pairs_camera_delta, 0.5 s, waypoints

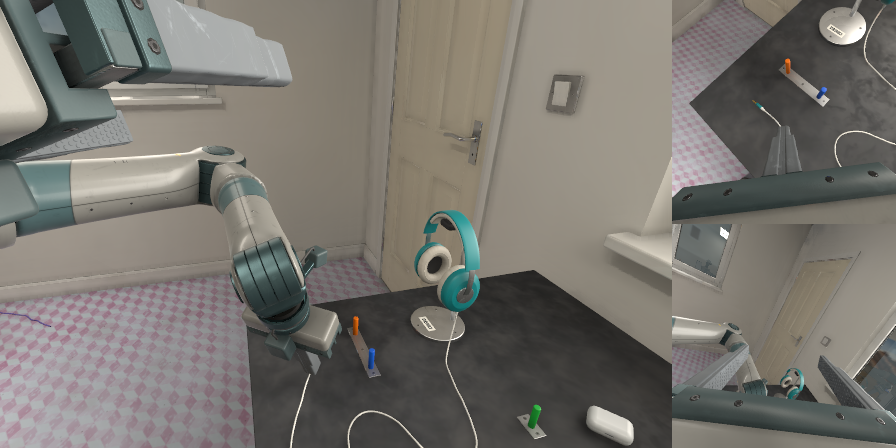R -102 -83 242, 28 -32 90, 92 -18 -35, 128. L -41 235 607, 15 69 71, 92 18 -36, 0. Camera 503, 1 -91 -41

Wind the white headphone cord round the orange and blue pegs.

R: position x=+0 y=+0 z=+0 | L: position x=+30 y=-37 z=+82 rotation rx=+0.4 ry=+11.7 rz=+4.8
